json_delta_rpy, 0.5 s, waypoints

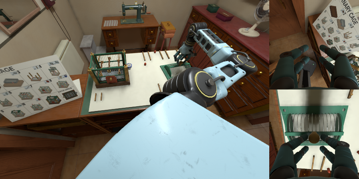R 186 -707 99, 1 -1 -100, 59 81 0, 30, tips 19 -23 131, 19 24 131, -19 24 131, -19 -24 131. L 521 258 352, 37 0 -93, 44 -88 18, 27, tips 19 21 131, 19 -22 131, -19 -21 131, -19 21 131. Base. Head -50 57. Camera 97 -55 563, 34 -41 -84, -77 -64 0

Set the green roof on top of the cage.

{"right": {"position": {"x": 0.3, "y": -0.1, "z": -7.4}, "rotation": {"roll": 0.1, "pitch": 0.1, "yaw": 0.0}, "grip": 0.11, "thumb": {"thumb_x": 0.0, "thumb_y": 9.5, "thumb_z": 0.0}, "index": {"index_x": 0.0, "index_y": -9.3, "index_z": 0.0}, "middle": {"middle_x": 0.0, "middle_y": -9.3, "middle_z": 0.0}, "ring": {"ring_x": 0.0, "ring_y": 9.3, "ring_z": 0.0}}, "left": {"position": {"x": 0.0, "y": 0.0, "z": -0.1}, "index": {"index_x": 0.0, "index_y": -0.6, "index_z": 0.1}, "middle": {"middle_x": 0.0, "middle_y": -0.2, "middle_z": 0.1}, "ring": {"ring_x": 0.0, "ring_y": -0.3, "ring_z": 0.1}}, "base": {"forward": 0.0, "left": 0.1, "turn_left": 0.0}, "head": {"pan": 0.1, "tilt": 0.0}}
